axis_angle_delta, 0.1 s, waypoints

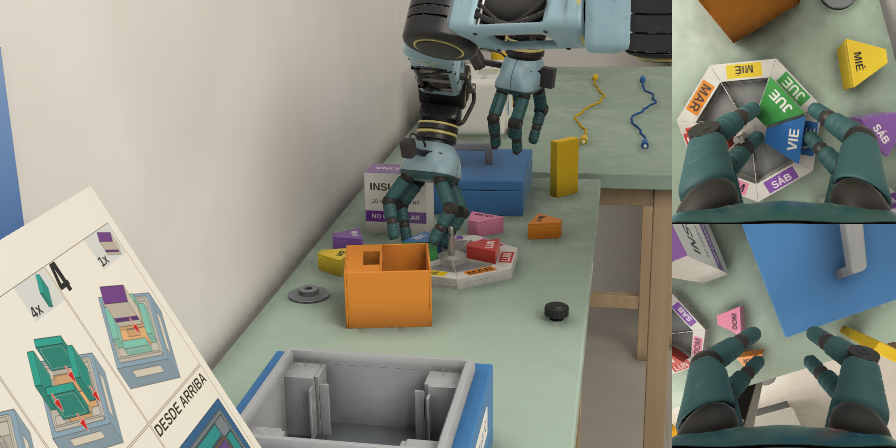R 552 -103 131, 13 1 -99, 26 -96 3, 46, tips 19 -31 131, 19 31 131, -19 31 131, -19 -31 131. L 509 161 44, -12 38 -92, 96 26 -1, 49, tips 19 33 131, 19 -32 131, -19 -32 131, -19 32 131. Base. Camera -570 1263 545, 72 -63 -30, -67 -74 -4

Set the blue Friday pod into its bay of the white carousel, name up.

right gripper: 4.7; thumb: 0.0 0.0 0.0; index: 0.0 0.0 0.0; middle: 0.0 0.0 0.0; ring: 0.0 0.0 0.0
left position: 0.2 0.0 1.5; rotation: 0.76 0.18 0.63 0.7; gripper: 4.9; thumb: 0.0 0.0 0.0; index: 0.0 0.0 0.0; middle: 0.0 -0.2 0.0; ring: 0.0 0.0 0.0
base: 0.0 0.0 0.0
